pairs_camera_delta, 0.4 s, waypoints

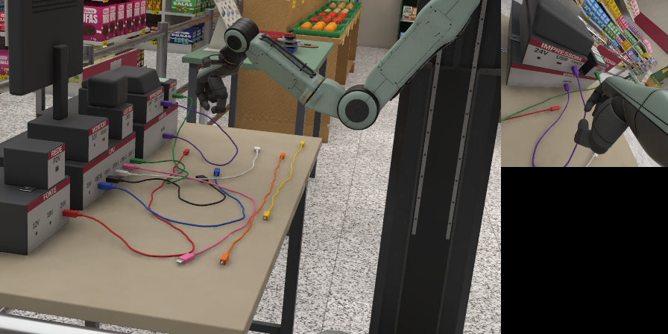R -105 -149 2063, 0 93 37, -55 -31 78, 9, tips 22 37 129, 23 77 130, 8 53 89, -14 48 80. Base. Camera 574, 7 -96 -28

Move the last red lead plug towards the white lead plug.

position x=-44 y=+25 z=+11 rotation rx=+12.9 ry=-19.3 rz=-16.2 grip=+1 thumb thumb_x=+0 thumb_y=+0 thumb_z=+0 index index_x=+0 index_y=+0 index_z=+0 middle middle_x=+0 middle_y=+0 middle_z=+0 ring ring_x=+0 ring_y=+0 ring_z=+0 | base forward=+0 left=+0 turn_left=+0.0
